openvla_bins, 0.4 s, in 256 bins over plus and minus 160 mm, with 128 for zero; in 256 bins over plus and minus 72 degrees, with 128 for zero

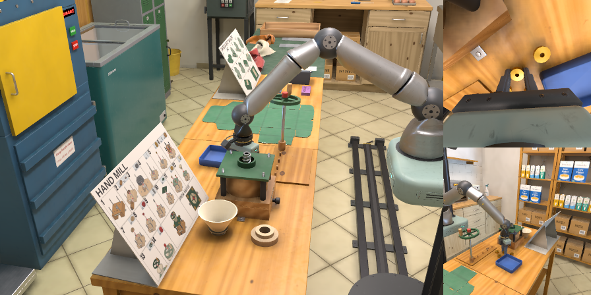R 77 88 1651, 2 89 46, -78 -27 57, 27. Base. Camera 851, -2 -89 -46

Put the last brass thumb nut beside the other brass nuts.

128 128 128 128 128 128 97 128 128 128
